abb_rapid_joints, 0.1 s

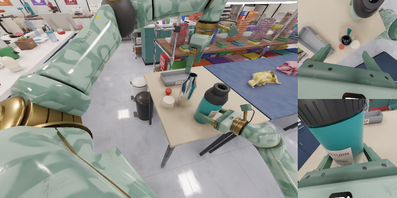R joints 55 19 -50 84 -102 49 -63, 591 49 65, 25 92 -31, 96 -26 0, 85. L joints 127 25 -106 65 -107 117 -87, 611 192 257, 0 0 -100, -100 -7 0, 97. Torso joints 234. Base. Camera 171 54 469, 51 47 -72, 68 -74 0
T_ROB_R: MoveAbsJ [55.1,19.5,-49.5,83.8,-102.1,48.7,-62.9], vmax, fine, tool0;
T_ROB_R: g_MoveTo 84.7;
T_ROB_L: MoveAbsJ [127.3,24.9,-105.6,65.1,-107.2,117.3,-87.4], vmax, fine, tool0;
T_ROB_L: g_MoveTo 96.8;
Set_torso [234.1];
Set_base [0.0,0.0,0.0];

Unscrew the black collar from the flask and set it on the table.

T_ROB_R: MoveAbsJ [55.2,19.6,-49.7,83.8,-102.3,48.9,-62.7], vmax, fine, tool0;
T_ROB_R: g_MoveTo 74.7;
T_ROB_L: MoveAbsJ [127.4,19.8,-105.4,64.6,-104.3,115.8,-109.6], vmax, fine, tool0;
T_ROB_L: g_MoveTo 100.8;
